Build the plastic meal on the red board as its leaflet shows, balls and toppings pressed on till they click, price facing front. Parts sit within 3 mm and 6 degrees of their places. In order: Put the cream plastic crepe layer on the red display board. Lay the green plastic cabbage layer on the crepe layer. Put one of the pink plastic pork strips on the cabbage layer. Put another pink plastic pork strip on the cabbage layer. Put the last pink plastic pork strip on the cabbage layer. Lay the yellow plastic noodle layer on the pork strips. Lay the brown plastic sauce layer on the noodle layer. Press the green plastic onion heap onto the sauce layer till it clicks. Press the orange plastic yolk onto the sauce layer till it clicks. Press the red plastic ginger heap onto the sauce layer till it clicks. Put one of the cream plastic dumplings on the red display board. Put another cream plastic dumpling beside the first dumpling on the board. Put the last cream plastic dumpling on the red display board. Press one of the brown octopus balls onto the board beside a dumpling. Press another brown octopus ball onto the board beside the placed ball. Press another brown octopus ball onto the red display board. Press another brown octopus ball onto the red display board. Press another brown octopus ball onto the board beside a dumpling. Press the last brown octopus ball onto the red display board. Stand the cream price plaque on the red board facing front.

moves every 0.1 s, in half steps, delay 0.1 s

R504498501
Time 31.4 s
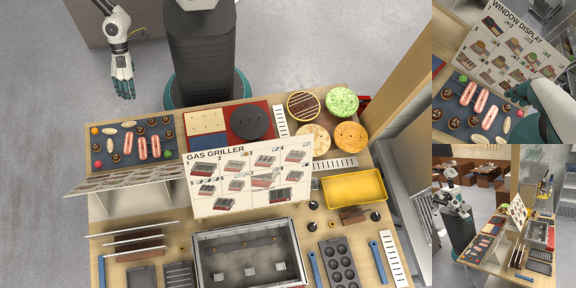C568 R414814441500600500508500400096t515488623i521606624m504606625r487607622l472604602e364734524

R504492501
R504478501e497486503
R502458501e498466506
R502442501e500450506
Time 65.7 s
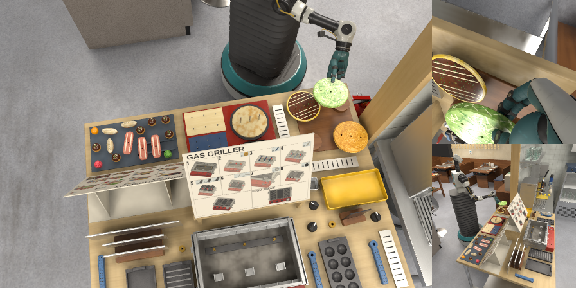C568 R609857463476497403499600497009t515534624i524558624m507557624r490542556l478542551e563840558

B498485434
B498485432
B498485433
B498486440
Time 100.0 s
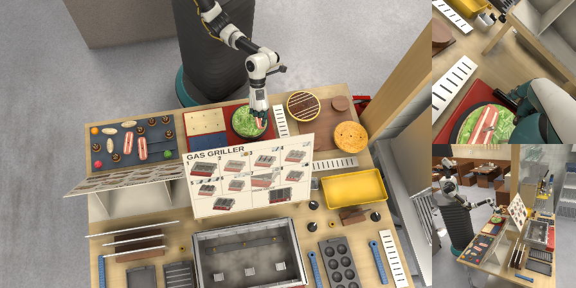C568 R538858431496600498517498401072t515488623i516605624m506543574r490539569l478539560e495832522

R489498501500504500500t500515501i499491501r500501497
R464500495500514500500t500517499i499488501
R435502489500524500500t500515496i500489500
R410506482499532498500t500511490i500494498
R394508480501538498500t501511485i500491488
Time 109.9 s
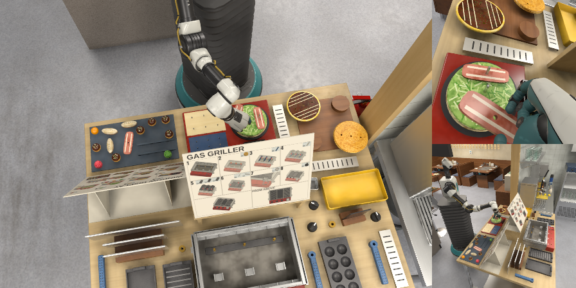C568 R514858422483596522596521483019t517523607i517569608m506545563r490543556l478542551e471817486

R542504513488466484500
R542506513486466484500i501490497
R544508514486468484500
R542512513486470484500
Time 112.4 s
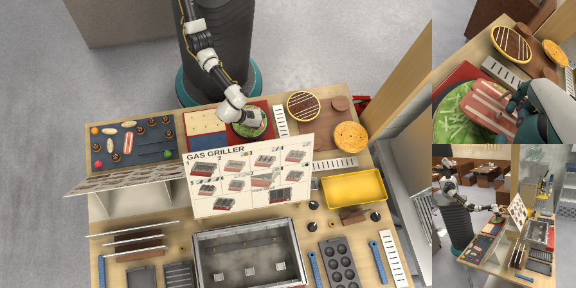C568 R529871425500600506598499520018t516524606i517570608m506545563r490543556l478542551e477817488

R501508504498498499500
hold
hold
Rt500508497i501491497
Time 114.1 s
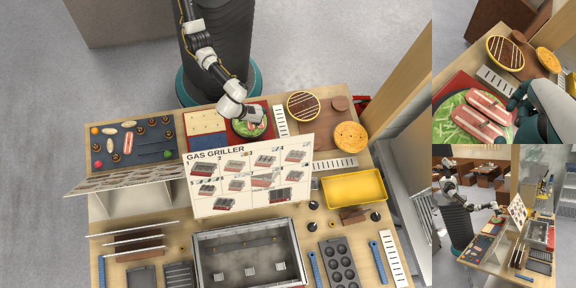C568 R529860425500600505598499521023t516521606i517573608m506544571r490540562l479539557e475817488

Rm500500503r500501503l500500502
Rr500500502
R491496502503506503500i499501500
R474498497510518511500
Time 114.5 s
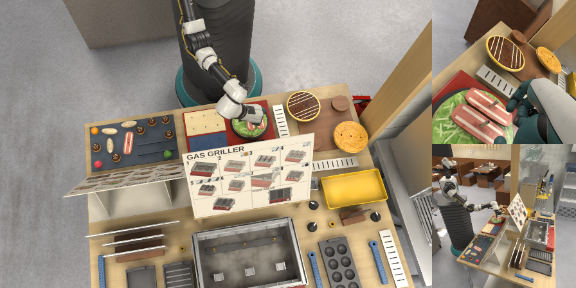C568 R528860425500600506598499519023t516521606i517573607m506544574r490540566l478539559e475817487

R452502493518532519500i500501500
R436504491522544525500
R428504491522550527500
R426504491522552527500
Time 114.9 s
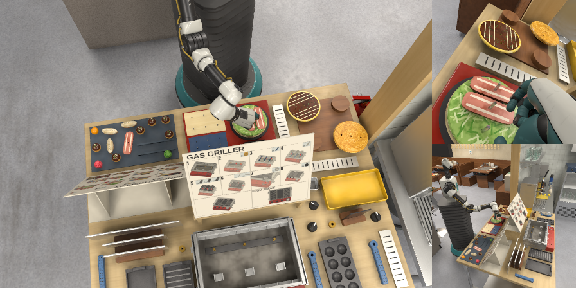C568 R516861424488597522599514492023t516521606i517573607m506544574r490540566l478539559e470817486

R426504491520554526500
R426506491520554526500
R424506490518554526500
R422504490516556527500
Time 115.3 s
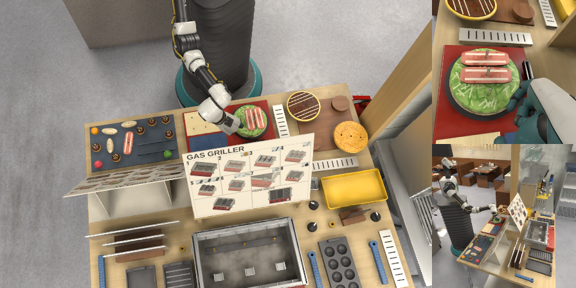C568 R500863422483590541585534460023t516521606i517574607m506544574r490540566l478539559e463817485

R422506492516556527500
R422506492514556526500
R422504492510556525500
R421504493508556525500
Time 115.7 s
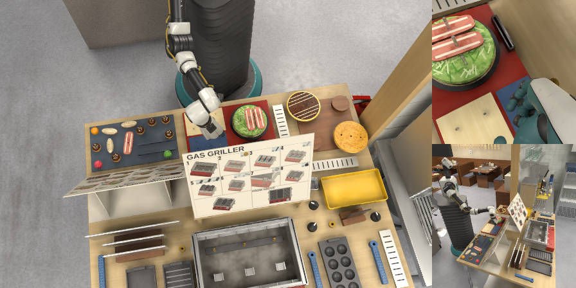C568 R485864420487582555556552436023t516521606i517574607m506544574r490540566l478539559e455816485

R419504493508558525500
R419504493506558524500
R419504495503558526500
R421504495502556525500
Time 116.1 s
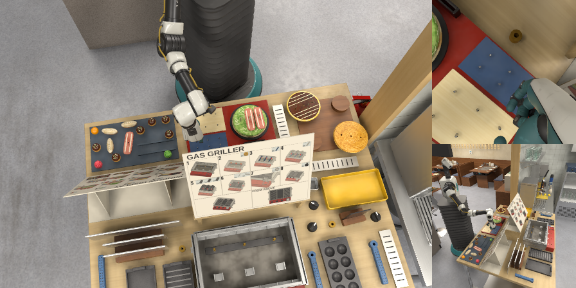C568 R468866418497578562516562423023t516521606i517574607m506544574r490540566l478539559e447816485

R419504495500558525500
R419504495496558524500
R419502495493556525500
R418502497493558525500
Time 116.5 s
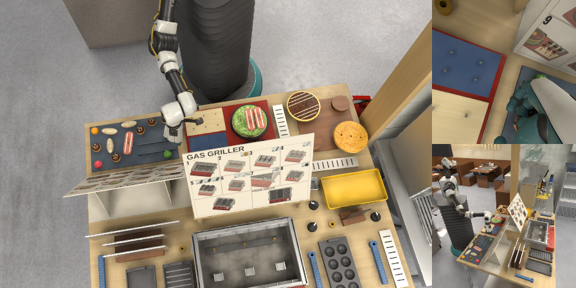C568 R452868416509580559474559424023t516521606i517574607m506544574r490540566l478539559e439815486

R418502497491558525500
R418502499489558526500
R418502499487556526500
R419502499485556525500
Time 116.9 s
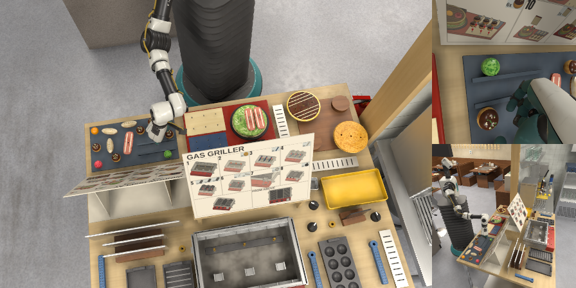C568 R435869414516586548436546439023t516521606i517574607m506544574r490540566l478539559e432814488

R420502497481554524500
R420502497479554525500
R419502499478554527500
R419502499476554527500
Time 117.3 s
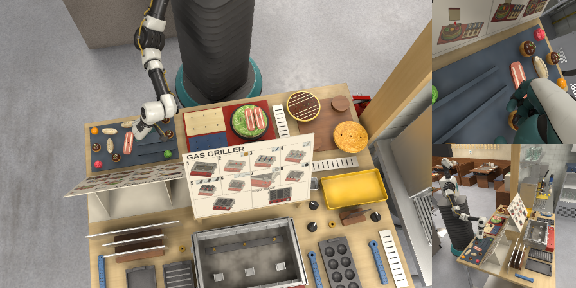C568 R419870412516594529411526464023t516521606i517574607m506544574r490540566l478539559e427813490

R421504500474552526500
R421504500470550525500
R432502500473542524500
R446500500478532519500
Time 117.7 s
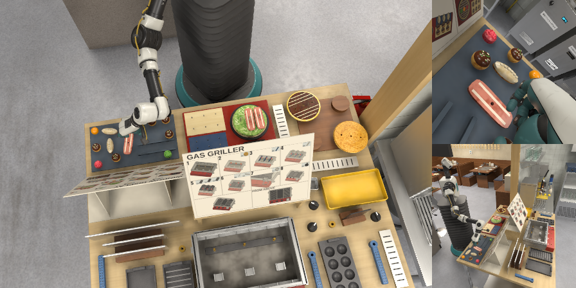C568 R402872411505600507400505494023t516521606i517574607m506544574r490540566l478539559e425813491

R468498502487520511500
R489498503
hold
R501496502499500502500
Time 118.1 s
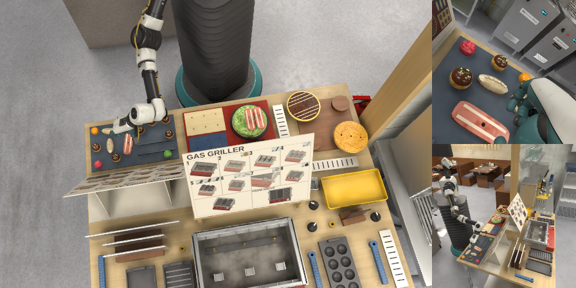C568 R398873410501600500400501502023t516521606i517574607m506544574r490540566l478539559e425813491

hold
hold
R505520505
R504540507
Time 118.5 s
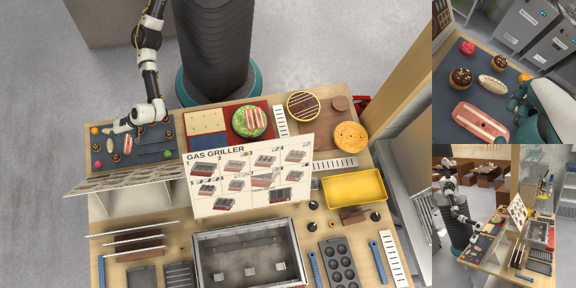C568 R398874410500600500400500503023t516521606i517574607m506544574r490540566l478539559e426814491

R504546507
R503534503498502499500
R503522503
R501512502
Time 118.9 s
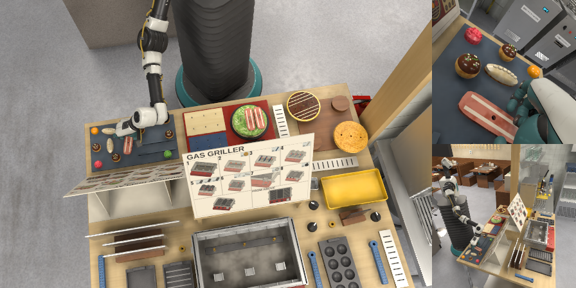C568 R399882411500600500400500503023t516521606i517573607m506544574r490540566l478539559e431816490

R501504504
hold
Rt501499500i500500501
Rt501505500i500496501
hold
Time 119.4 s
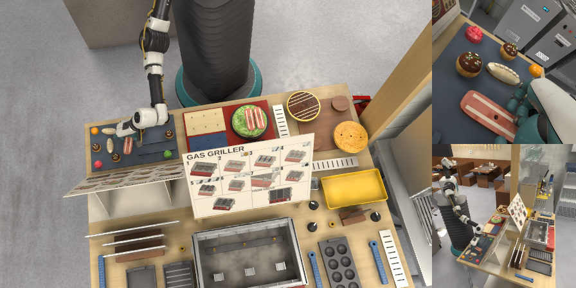C568 R398883411500600499400500503023t516521606i517573607m506544574r490540566l478539559e432816490

Ri501496501
Rt500500499i500499500
Rt500504499i501495499m500500498r500500498l501500499
Rt500508497i501491497m500500497r500500497l501500497
Rt501510497m500500497r500500497
R503494505t501511497i501490497m500500497r500500497l501500497
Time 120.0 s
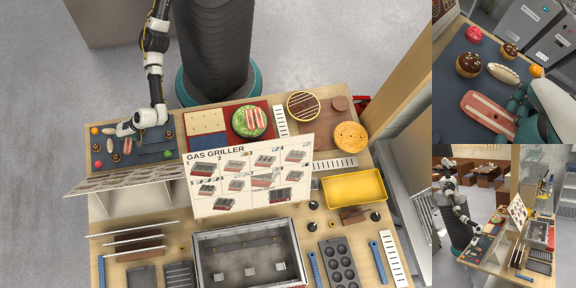C568 R398883411500600499400500503019t517524606i517570606m506544572r490540563l479539557e432816490

R503486505m500500497r500500497
R501472504i502489497m500500497r500500497l500500498
R501456502m500500497r500500497l500500498
R501440504
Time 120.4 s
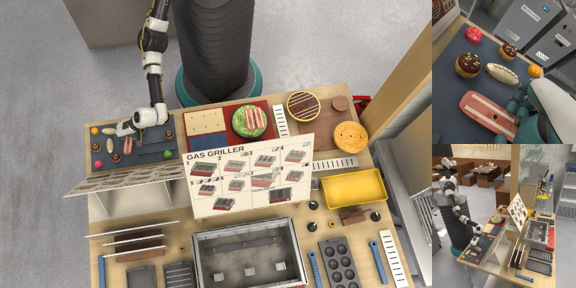C568 R398880411500600500400500503018t517524606i517570607m506544568r490540560l479539554e428815491

R501434504m500500497r500501498l500501498
R501452504
Rm500500497r500501498
hold
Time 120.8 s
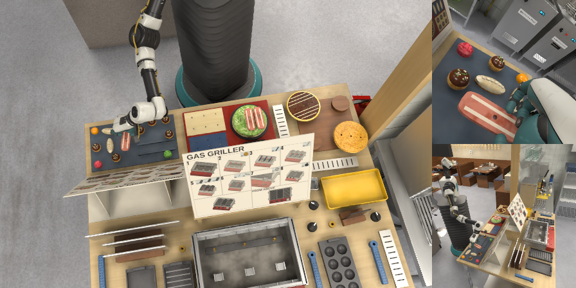C568 R398870411500600499400500503018t517524607i517570608m506544565r490541558l479540552e422813492

Rm500501499r499501499l500501499
hold
R508494502502494499500
R518492503508488494500r500502499
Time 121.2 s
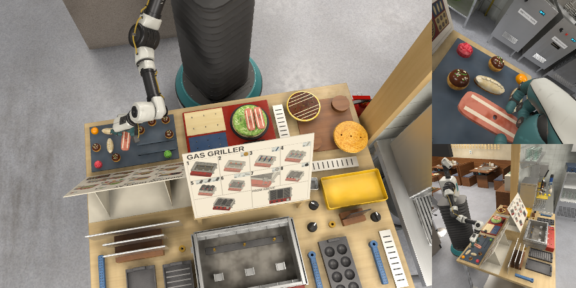C568 R399870411500600500400500503019t517524607i517570608m506545563r490541556l478541551e422813492

R530488504513480489500
R540486505516474486500
R547486504519470484500
R547488504519468484500
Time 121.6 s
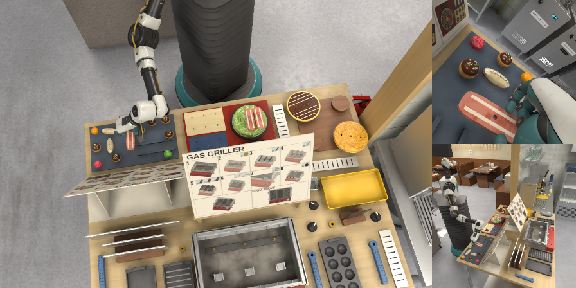C568 R405869412507599510401508488019t517524607i517570608m506545563r490543556l478541551e422812492

R549488503517468484500
R549488503517468484500
R548486505517468484500
R548488505515466483500
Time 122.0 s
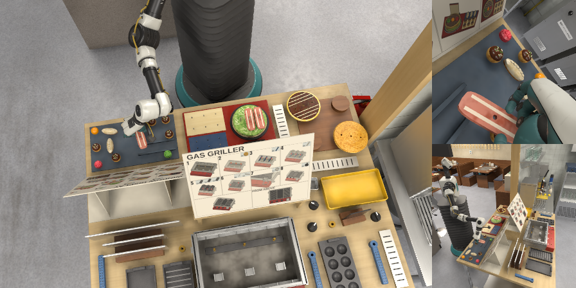C568 R415867412514596525408522469019t517524607i517570608m506545563r490543556l478541551e424811490

R548488505513466483500
R548488505512466485500
R548488505512466485500
R550490505512464485500
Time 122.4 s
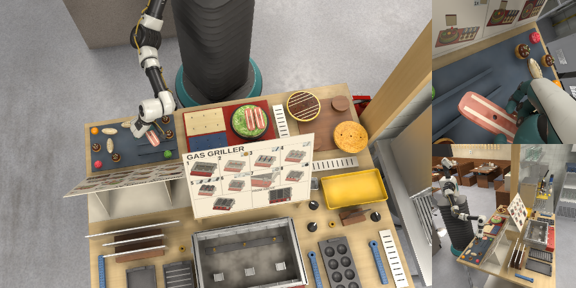C568 R425865413517591538421535451019t517524607i517570608m506545563r490543556l478541551e426811489

R550490505510464484500
R550490505510466484500
R548488505509466484500
R548490505509464484500
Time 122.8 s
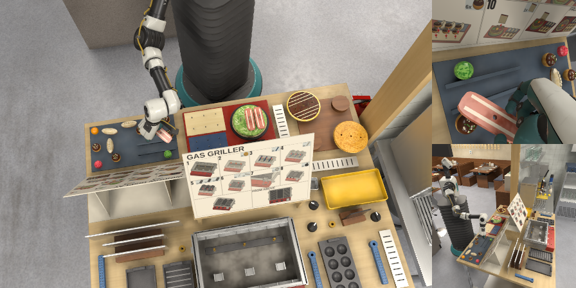C568 R435864414516586549439548436019t517524607i517570608m506545563r490543556l478541551e430812487

R548490505507464483500
R548490507506464485500
R550490507504464485500
R550490507504464485500
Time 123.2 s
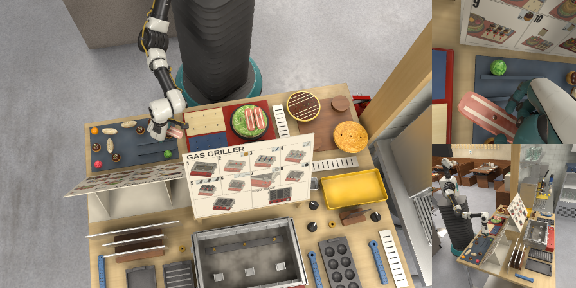C568 R444862415511581557463557426019t517524607i517570608m506545563r490543556l478541551e433812486

R550490505502464484500
R550488505502464484500
R550490507502464484500
R550490507502464486500
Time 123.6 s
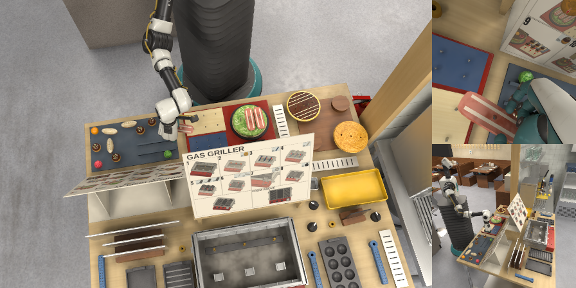C568 R454861416505579561490561421019t517524607i517570608m506545563r490543556l478541551e438813485

R548490507500464485500
R549492509498462485500
R547490509498464485500
R549492509498464485500
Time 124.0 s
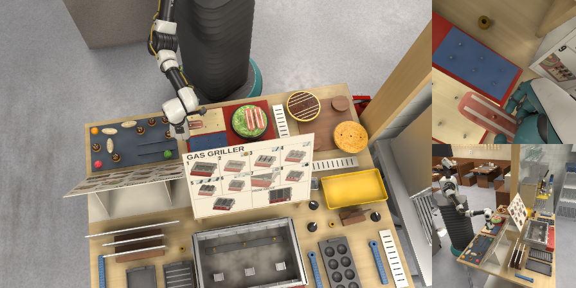C568 R464860417497579561517560422019t517524607i517570608m506545563r490543556l478541551e442814485

R548492507496464484500
R547492509496464482500
R547490509496464484500
R547490509494464484500
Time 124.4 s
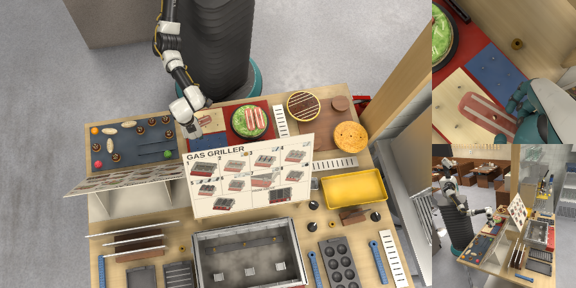C568 R473859418491581558542556429019t517524607i517570608m506545563r490543556l478541551e447815484

R547492509494464484500
R547492510492464483500
R547494510491464485500
R547494510491464485500
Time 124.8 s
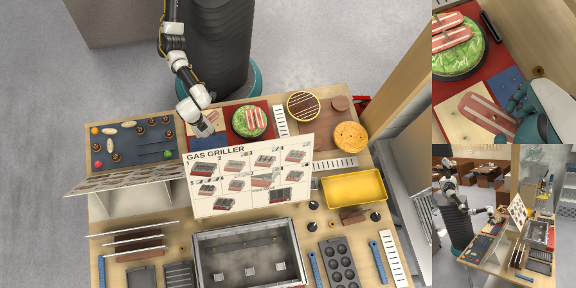C568 R483858419486585550565546440019t517524607i517570608m506545563r490543556l478541551e451815484

R547494510492466483500
R547494510490466483500
R547494510488466484500
R545496508488466484500
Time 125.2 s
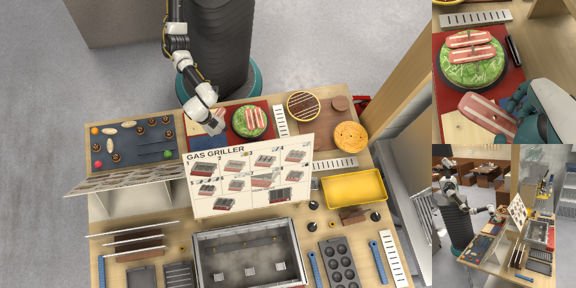C568 R492858421484590541583535456019t517524607i517570608m506545563r490543556l478541551e455816485

R545496510488466484500
R545498510488466482500
R545498510486466482500t502511497l500501500
R545500510486466484500
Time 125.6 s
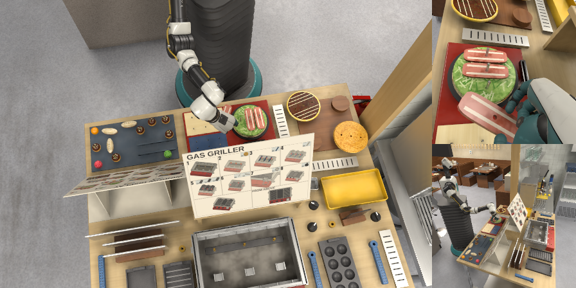C568 R502858422486595529595522476019t517524607i517570608m506545563r490543556l478541551e459817485

R544502512486468484500
R544504512484468483500
R543506509484468483500
R543508509482468483500
